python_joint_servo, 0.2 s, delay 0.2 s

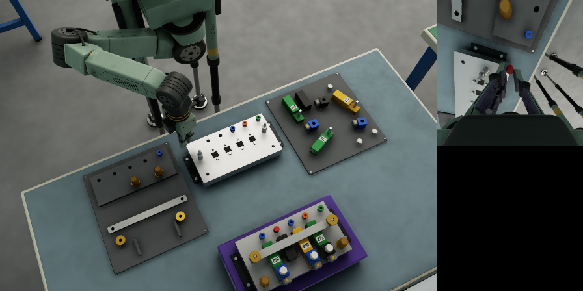R joints 95 111 -64 127 -58 97 -68, 527 -135 93, 0 -1 -100, -96 -29 1, 13. Torso joints 574. Base. Camera 1079 -246 1149, -41 17 -90, 41 91 -2
arm.servo_j([1.651, 1.940, -1.121, 2.210, -1.014, 1.690, -1.192])
arm.gripper.move(0.013)
torso.move(0.574)
base.move(0.000, 0.000, 0.000)

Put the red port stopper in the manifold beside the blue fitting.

arm.servo_j([1.363, 1.934, -1.101, 2.274, -0.991, 1.666, -0.842])
arm.gripper.move(0.000)
